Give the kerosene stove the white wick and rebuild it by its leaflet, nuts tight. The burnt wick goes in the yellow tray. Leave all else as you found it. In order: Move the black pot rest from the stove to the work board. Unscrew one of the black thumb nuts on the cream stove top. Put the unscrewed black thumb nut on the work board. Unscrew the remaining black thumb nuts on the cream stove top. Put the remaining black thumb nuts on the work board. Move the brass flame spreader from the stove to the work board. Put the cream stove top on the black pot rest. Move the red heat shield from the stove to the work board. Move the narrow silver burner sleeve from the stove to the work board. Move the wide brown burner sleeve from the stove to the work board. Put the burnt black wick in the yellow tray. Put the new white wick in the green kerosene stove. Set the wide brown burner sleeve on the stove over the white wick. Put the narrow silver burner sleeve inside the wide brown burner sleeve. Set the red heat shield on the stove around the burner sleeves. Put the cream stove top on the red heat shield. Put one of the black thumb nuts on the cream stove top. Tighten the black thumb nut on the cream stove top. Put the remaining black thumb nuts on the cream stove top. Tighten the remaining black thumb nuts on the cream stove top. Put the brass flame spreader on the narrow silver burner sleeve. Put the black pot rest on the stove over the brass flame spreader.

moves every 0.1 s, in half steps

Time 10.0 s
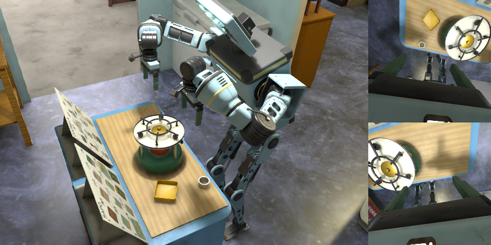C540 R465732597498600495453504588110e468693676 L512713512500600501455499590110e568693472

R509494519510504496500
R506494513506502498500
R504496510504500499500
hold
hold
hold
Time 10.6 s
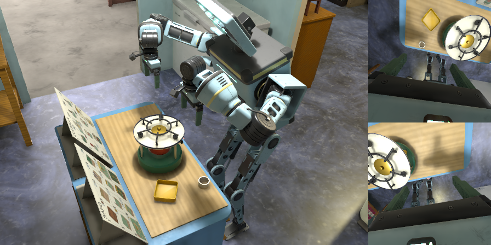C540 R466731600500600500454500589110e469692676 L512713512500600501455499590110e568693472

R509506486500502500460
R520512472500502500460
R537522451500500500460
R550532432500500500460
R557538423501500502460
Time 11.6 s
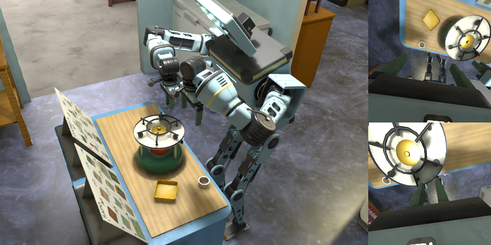C540 R490747567500600501455499589028e467695641 L512713512500600501455500590110e568693472

R537540449
R523534469
R509518486
R503506497
hold
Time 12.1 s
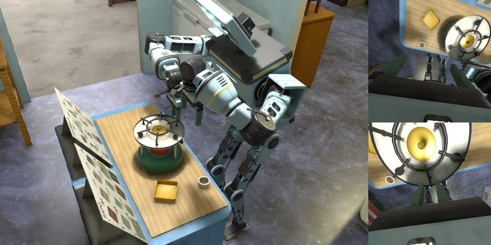C540 R496754559499600501455499589028e469698632 L512713512500600501455499590110e568693472

hold
R498506501
R498514501
R500528500498500501500
R500540500e499514498
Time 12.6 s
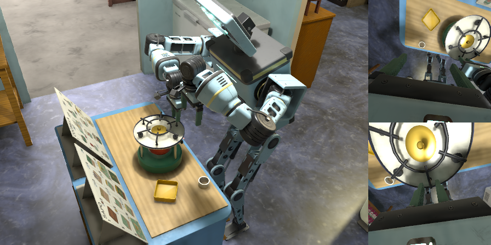C540 R496757559499600500455500589028e469700632 L512713512500600501455499590110e568693472

R500542500
R500534500
R500524500
R500512500
R500504500
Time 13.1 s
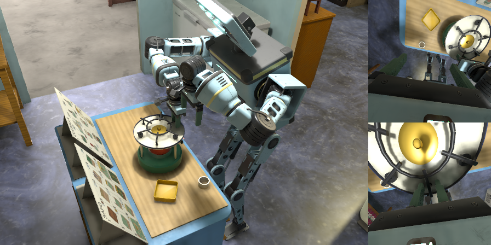C540 R496765559499600500455500589028e468704632 L512713512500600501455499590110e568693472

hold
hold
R500500500500500500472
hold
hold
hold
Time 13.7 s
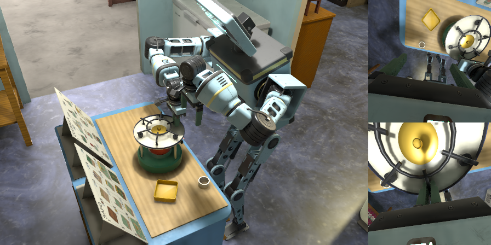C540 R496765559499600500455500589007e468704632 L512713512500600501455499590110e568693472

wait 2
R500498500
R500494500
R500484500
R499474498
R499466498
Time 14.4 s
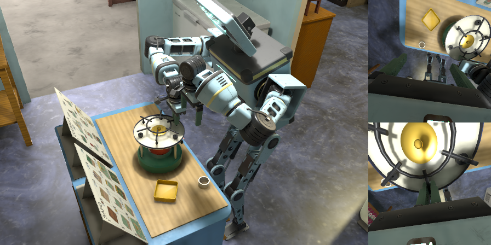C540 R496761559500600500455500589007e468702632 L512712512500600501455499590110e568693472

R500456500
R497452503 L493506504500502500460
R495454504 L482514510500506500460e494492505
R489464521 L465528520500512500460e489478512
R477476544 L444542530500518500460e473472524
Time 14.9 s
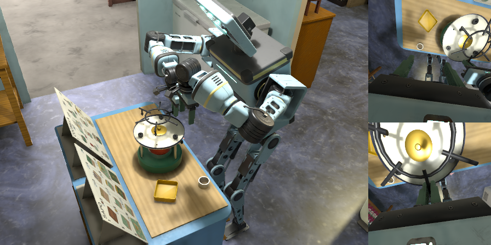C540 R494750563499600500455500589007e468697634 L507717514500600501461499592069e566691473

R467488569e487492573 L427554538500524500460e455484531
R456500586e485498593 L419560541500526500471e441506539
R451504596e490504604 L418562543500526500500
R451506599e496510607 L419566541501526502500
R451504596500500503500e504508605 L419562541500526503500
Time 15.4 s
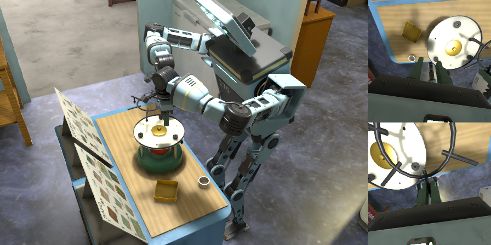C540 R483751585500600500455500589007e465698660 L487732524501600501482499598032e550693484

R451506596 L419564541498526501500
R453512595 L418562543501526502500
R456522592 L418564543501526502500
R462538578 L424564540500524500500
R471558558 L433562535500522500500
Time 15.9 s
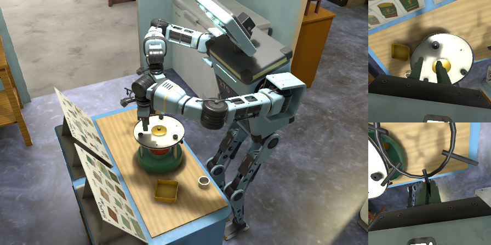C540 R470758611499600500455500589007e470704687 L463751536501600501508499600032e533702502

R482580537e513532536 L451554527501516502500
R490594522e507534520 L472540514500510503500
R495602512e504542510 L488524505
R495606510e501544502 L496510501
R495602510e502540499
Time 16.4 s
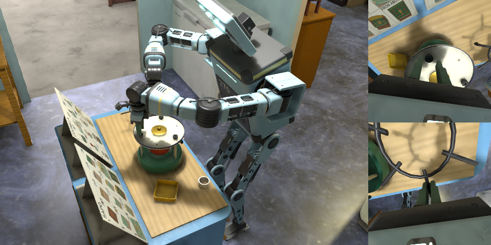C540 R467786617499600500455499589007e472715692 L457758539500600500515500599032e528707510

R495596510e500538497
R495578507e500532494
R498552504
R498526501
hold
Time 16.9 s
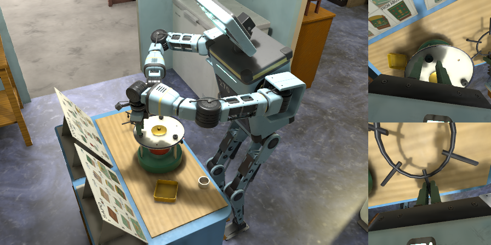C540 R467802618499600500455499589007e472722691 L457759539500600500515500599032e528707510

hold
hold
hold
R502504499 L500506500500508500500
R500510497 L500514497500516500500
R499518498 L499524496500516500500
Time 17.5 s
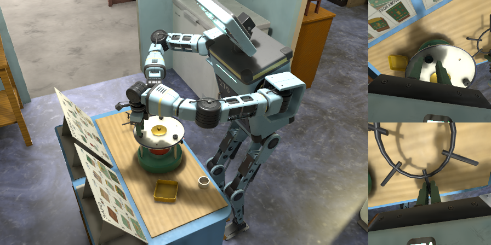C540 R467803618499600500455499589007e472723691 L457759539500600500519500598032e528708510

R499520498 L497528497500512500500
R500516500 L500522500
R500510500 L501512502500502500500
L500506500
hold
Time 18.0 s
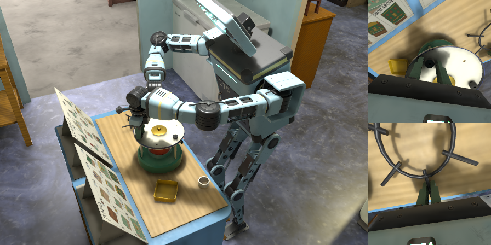C540 R467807618499600500455499589007e472725690 L457765539500600500526500597032e528710510

hold
R500502500500500500521 L500500500500500500468
hold
hold
hold
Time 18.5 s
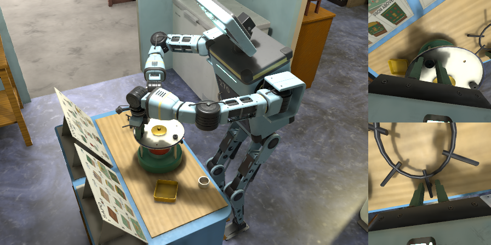C540 R467808618499600500455499589028e472725690 L457765539500600500526500597032e528710510

hold
hold
hold
hold
R500496500 L500500500500492500500
R500484500 L500500500500456500500
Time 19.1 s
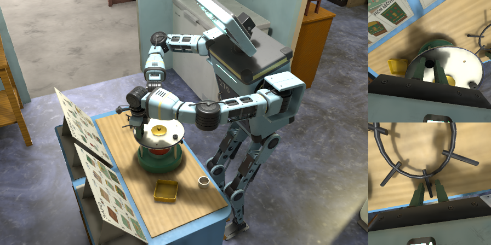C540 R467807618499600500455499589028e472725690 L457765539500600500526500597022e528710510

R500468500 L500500500500418500500
R500444500 L500500500500402500500
R500430500 L500500500500398500500
R500438500e501468507 L500500500499396498500
R500458500 L500500500499396498500
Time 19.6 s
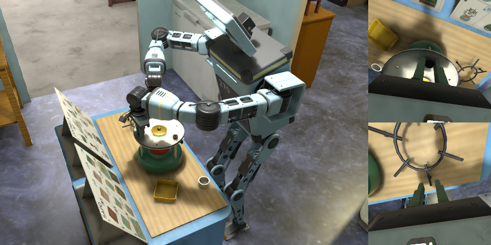C540 R467793618499600500455499589028e472719693 L457765539500600501440499580022e528710510

R500480500 L500500500499398498500
L500500500499398498500
L500500500499398498500
R499500498 L500500500500396497500
L500500500500396497500
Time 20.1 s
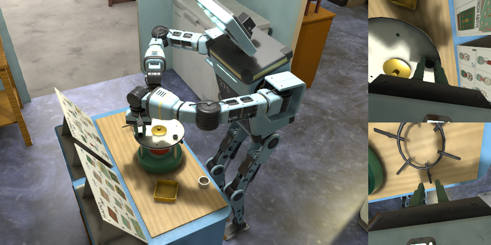C540 R467790618499600500455499589028e472718693 L457765539499600500400499506022e528710510

L500500500500398497500e500490503
L500500500500398497500
L500500500500396497500
L500500500502396499500
L500500500502398499500
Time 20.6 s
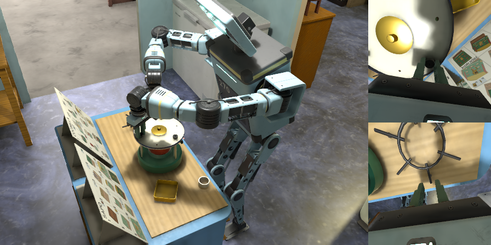C540 R467790618499600500455499589028e472718693 L457765539500600500439500420022e528708510

L500500500502398499500
L500500500502396499500
L500500500502396499500
L500500500502398499500
L500500500502398499500
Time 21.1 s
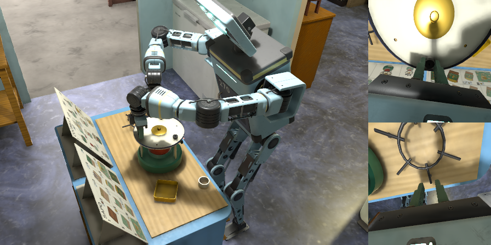C540 R467790618499600500455499589028e472718693 L457765539500600500541500409022e528707510

L500500500500398500500
L500500500500396500500
L500500500500396500500
L500500500500398500500
L500500500500398500500
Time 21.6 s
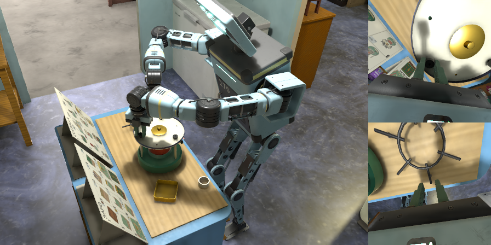C540 R467790618499600500455499589028e472718693 L457765539500600500598500482022e528707510

L500500500502398499500e500490503
L500500500502398499500
L500500500500396500500
L500500500500404497510
L500500500500440497509
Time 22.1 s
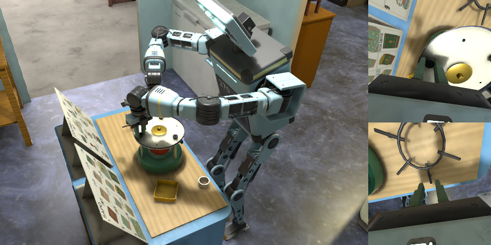C540 R467790618499600500455499589028e472718693 L457765539500600500571500570022e528705511

hold
hold
L500500500500508500500
L500500500501546502500
L500500500501588502500
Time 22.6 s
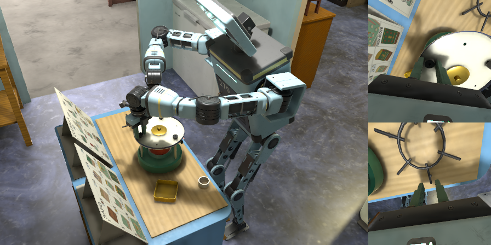C540 R467790618499600500455499589028e472718693 L457765539500600500575500566031e528705511

L502500499500606500500
L500500500500610500500
L498500501500610500500
L500502500500610500500
L500500500501610502500
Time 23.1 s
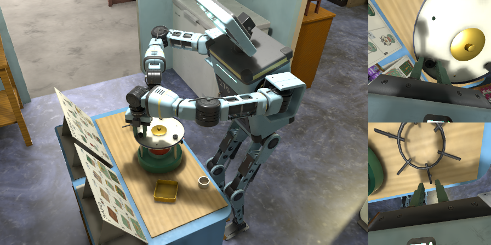C540 R467790618499600500455499589028e472718693 L457765539500600500598500480031e528706511

L500500500501608502500
L500500500500608500500
L500500500500610500500
L500500500501610502500
L500500500501610502500
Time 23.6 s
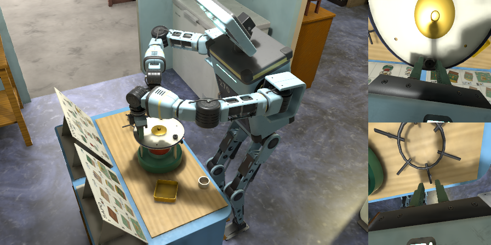C540 R467790618499600500455499589028e472718693 L457765539500600501523500403031e528708510

L500500500500610500500
L500500500500610500500
L500500500500610500500
L500500500501610502500
L500500500501610502500
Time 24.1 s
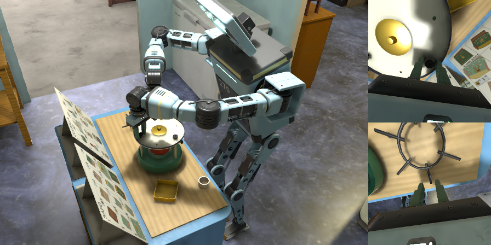C540 R467790618499600500455499589028e472718693 L457765539500600500427500431031e528709510

L500500500500610500500
L500500500500610500500
L500500500501608502500
L500500500501608502500
L500500500500610500500
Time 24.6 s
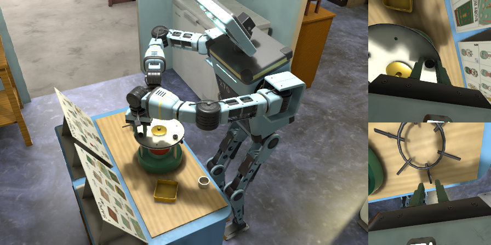C540 R467790618499600500455499589028e472718693 L457765539500600501401500517031e528710510

L500500500500610500500
L500500500500610500500
L500500500500610500500
L500500500500610500500
L500500500500610500500
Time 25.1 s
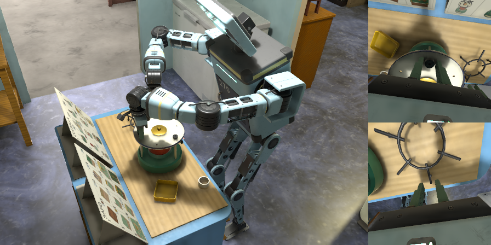C540 R467790618499600500455499589028e472718693 L457765539500600500475500597031e528710510

L500500500500602500500
L500500500500564500500
hold
hold
L500500500500500500469
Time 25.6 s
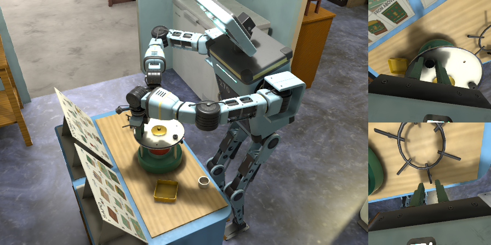C540 R467790618499600500455499589028e472718693 L457765539500600500524500597031e528711510

hold
hold
hold
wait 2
L500500500500454500500
L500500500500406500500
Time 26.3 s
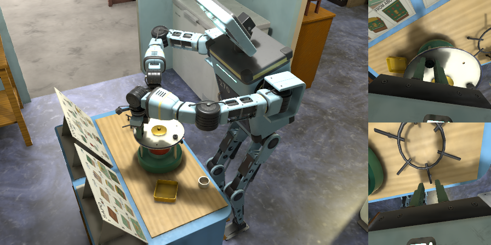C540 R467790618499600500455499589028e472718693 L457765539500600500511500599022e528711510

L500500500500392500500
L500500500500392500500
L500500500500390500500
L500500500499390498500e501490502
L500500500499390498500
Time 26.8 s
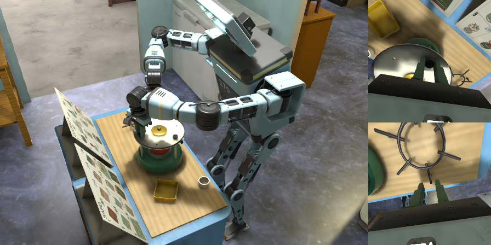C540 R467790618499600500455499589028e472718693 L457765539500600501420499560022e528710510

L500500500499390498500
L500500500499390498500
L500500500499390498500
L500500500500390497500
L500500500500390497500
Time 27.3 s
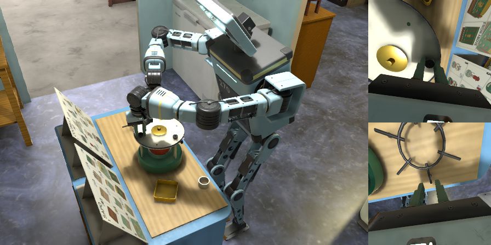C540 R467790618499600500455499589028e472718693 L457765539499600500408500461022e528709510

L500500500500390497500
L500500500500390497500
L500500500502390499500
L500500500502390499500
L500500500502390499500
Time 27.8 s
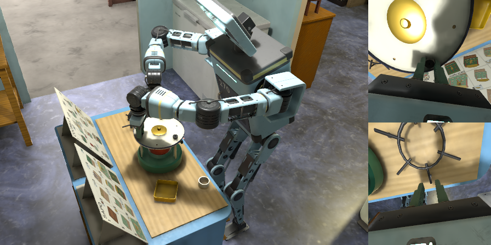C540 R467790618499600500455499589028e472718693 L457765539500600500487500401022e528708510

L500500500502390499500
L500500500502390499500
L500500500500390500500e498492501
L500500500500390500500
L500500500500390500500
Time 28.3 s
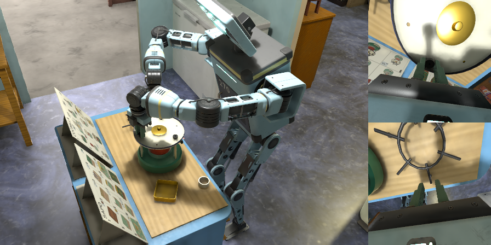C540 R467790618499600500455499589028e472718693 L457764539500600500579500439022e528707510

L500500500500390500500
L500500500500392500500
L500500500500392500500
L500500500500390500500
L500500500502390499500e498488504
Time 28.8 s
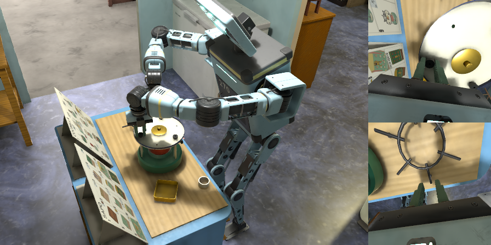C540 R467790618499600500455499589028e472718693 L457764539500600500593500537022e528706510

L500500500502398499510
L500500500502436499509
hold
L500500500500496500500
L500500500500508500500
